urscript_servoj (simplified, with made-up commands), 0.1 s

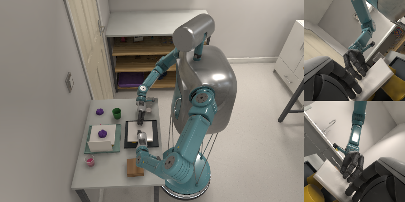R joints 29 37 -64 105 110 -25 -83, 346 22 70, 17 61 -77, 0 78 62, 19, tips 15 24 125, 22 58 126, 4 57 124. L joints 70 61 -117 102 15 36 25, 346 142 68, 18 -61 -78, 0 79 -62, 19, tips 15 -27 125, 20 -61 124, 4 -62 125. Torso joints 378. Base. Camera 311 892 1118, -3 -71 -70, -100 5 -1
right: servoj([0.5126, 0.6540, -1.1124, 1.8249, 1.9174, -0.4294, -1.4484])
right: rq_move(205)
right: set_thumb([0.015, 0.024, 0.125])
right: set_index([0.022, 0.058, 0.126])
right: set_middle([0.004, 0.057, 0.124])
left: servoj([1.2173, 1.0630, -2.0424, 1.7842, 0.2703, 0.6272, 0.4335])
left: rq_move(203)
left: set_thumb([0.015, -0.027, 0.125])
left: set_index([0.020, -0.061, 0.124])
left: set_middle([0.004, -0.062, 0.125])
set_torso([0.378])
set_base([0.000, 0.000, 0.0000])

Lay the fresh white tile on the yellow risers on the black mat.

right: servoj([0.4637, 0.6988, -1.0662, 1.8409, 1.9558, -0.4585, -1.5046])
right: rq_move(245)
right: set_thumb([0.016, 0.041, 0.121])
right: set_index([0.021, 0.049, 0.123])
right: set_middle([0.005, 0.057, 0.124])
left: servoj([1.1938, 1.0235, -2.0212, 1.8040, 0.2821, 0.5662, 0.4160])
left: rq_move(244)
left: set_thumb([0.016, -0.043, 0.121])
left: set_index([0.020, -0.056, 0.123])
left: set_middle([0.004, -0.060, 0.124])
